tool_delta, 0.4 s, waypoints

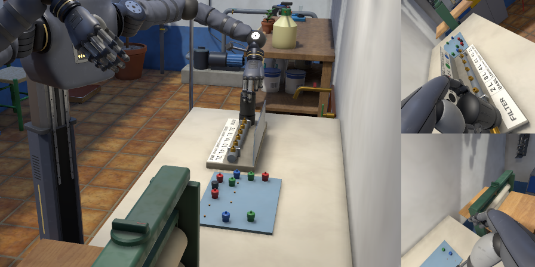R -178 246 1139, 71 67 23, 21 11 -97, 96, tips 15 -12 123, 21 106 124, 4 106 125, -13 107 122, -28 104 102. L 186 563 1825, 1 100 0, 17 0 99, 51, tips 16 -12 124, 23 -78 125, 6 -78 125, -10 -43 56, -22 -42 51. Base. Camera 696, 0 36 93, 100 -1 0

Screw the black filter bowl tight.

R499501500 L502499500500501594485t500476496i499511498m500509498r500500500l500500500 B500500500
